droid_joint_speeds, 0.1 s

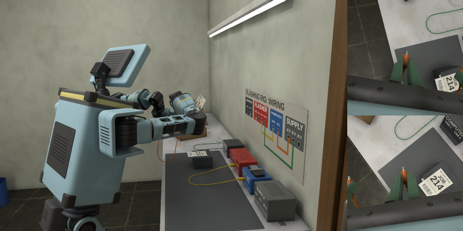R joints 105 16 -74 86 -115 84 43, 600 -9 239, 42 19 -89, 40 -92 -1, 11. L joints 113 25 -86 102 -115 99 96, 551 115 236, 44 19 -88, 39 -92 0, 11. Torso joints 456. Base. Camera -442 -1073 647, 65 72 -23, 73 -68 -6

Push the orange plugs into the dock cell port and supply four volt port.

[0.00, 0.00, 0.00, 0.00, 0.00, 0.00, 0.00, 1.00, 0.00, 0.00, 0.00, 0.00, 0.00, 0.00, 0.00, 1.00, 0.000, 0.000, 0.000, 0.00]
